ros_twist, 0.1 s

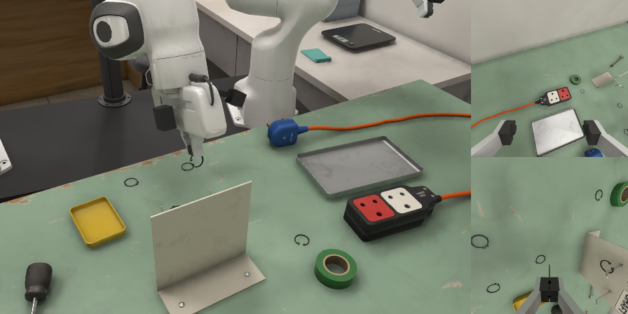R 372 52 927, 38 5 -92, 91 13 39, 1. L 461 440 1153, 68 -28 -67, -31 -95 8, 80. Camera 948 -140 1362, -73 34 -60, 39 92 5

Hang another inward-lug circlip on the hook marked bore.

right_twist: {linear: {x: 0.165, y: -0.027, z: 0.031}, angular: {x: -0.11, y: 0.64, z: 0.02}}
right_gripper: {position: 0.000}
left_twist: {linear: {x: 0.000, y: 0.000, z: 0.000}, angular: {x: 0.00, y: 0.00, z: 0.00}}
left_gripper: {position: 0.080}
